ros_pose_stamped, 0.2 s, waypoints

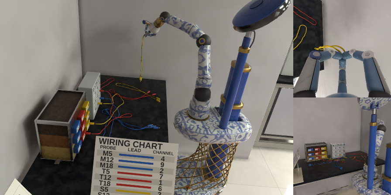R 375 -513 410, 37 -62 -69, -61 -72 32, 1, tips 0 -8 133, 8 4 133, -6 5 132. Base. Camera 710 1411 990, -17 -85 -50, -99 15 7
pose: {position: {x: 0.3749, y: -0.5130, z: 0.4096}, orientation: {x: 0.882, y: -0.261, z: 0.287, w: 0.267}}
gripper: {position: 0.0005}
thumb: {thumb_x: 0.0000, thumb_y: -0.0083, thumb_z: 0.1325}
index: {index_x: 0.0077, index_y: 0.0036, index_z: 0.1327}
middle: {middle_x: -0.0064, middle_y: 0.0047, middle_z: 0.1321}
base: {forward: 0.0000, left: 0.0000, turn_left: 0.000}

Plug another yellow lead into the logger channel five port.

pose: {position: {x: 0.3798, y: -0.4906, z: 0.3838}, orientation: {x: 0.880, y: -0.289, z: 0.283, w: 0.249}}
gripper: {position: 0.0000}
thumb: {thumb_x: 0.0000, thumb_y: -0.0014, thumb_z: 0.1276}
index: {index_x: -0.0021, index_y: -0.0012, index_z: 0.1249}
middle: {middle_x: 0.0014, middle_y: -0.0002, middle_z: 0.1259}
